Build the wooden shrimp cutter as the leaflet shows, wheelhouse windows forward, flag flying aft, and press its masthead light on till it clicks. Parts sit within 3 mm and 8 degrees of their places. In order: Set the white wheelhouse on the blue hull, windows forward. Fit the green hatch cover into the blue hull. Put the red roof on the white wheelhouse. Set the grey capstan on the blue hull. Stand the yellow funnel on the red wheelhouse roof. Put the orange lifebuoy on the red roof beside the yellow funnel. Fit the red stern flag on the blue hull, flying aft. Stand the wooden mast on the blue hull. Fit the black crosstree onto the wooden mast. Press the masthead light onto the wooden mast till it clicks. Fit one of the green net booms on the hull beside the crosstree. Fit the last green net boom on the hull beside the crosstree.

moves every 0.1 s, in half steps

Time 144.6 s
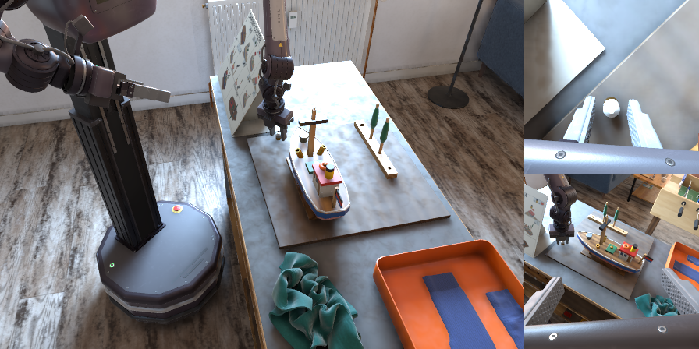C544 R446614431573552544563472428110e326603416 L511728538512598517581500442036e504600572

L500508503
hold
hold
hold
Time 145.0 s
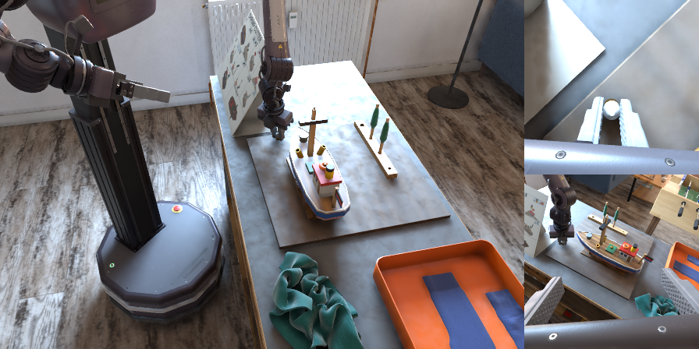C544 R446614431573552544563472428110e326603416 L511729538512598517581500442018e504600571

hold
hold
L500476500
L502452496500502500500
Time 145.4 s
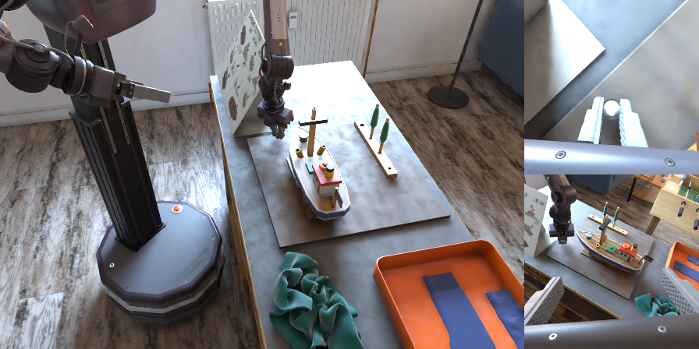C544 R446614431573552544563472428110e326603416 L511726538512598516581499442017e504599572

L508436487500506500500
L512426475500510500500
L517414466500514500500e513454498
L520408459501516502500
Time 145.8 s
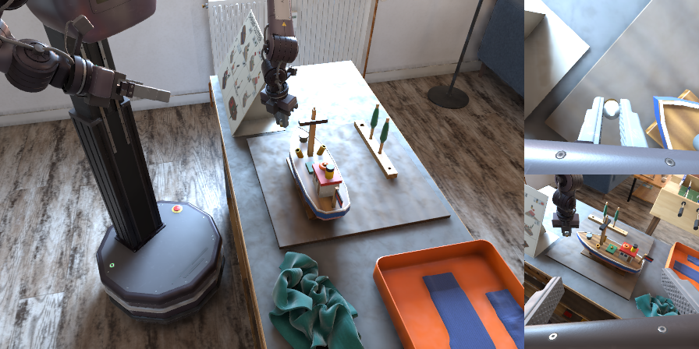C544 R446614431573552544563472428110e326603416 L515708531514598515576499435017e506590575

L522404455501516502500
L521404456500516500500
L522406455500518500500
L523408452500518500500e508456477
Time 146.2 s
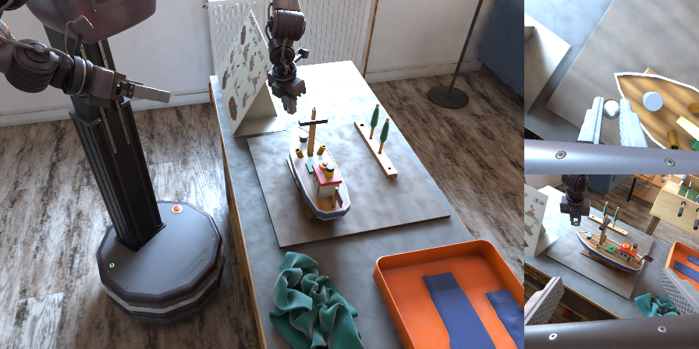C544 R446614431573552544563472428110e326603416 L519690522515598513568500427017e508581575

L526410447500518500500
L529414440500518500500
L531422437500518500500
L532428431500516500500e504462443
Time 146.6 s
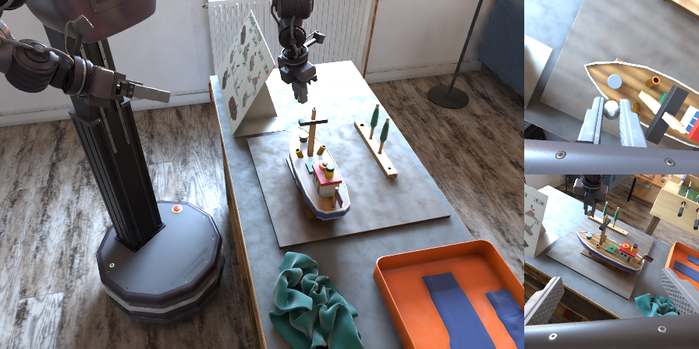C544 R446614431573552544563472428110e326603416 L527670507517598511556500417017e510572568

L532438434500516500500e501454438
L531450439499514498500e497462441
L524468451499510498500e497484453
L517484466500508500500
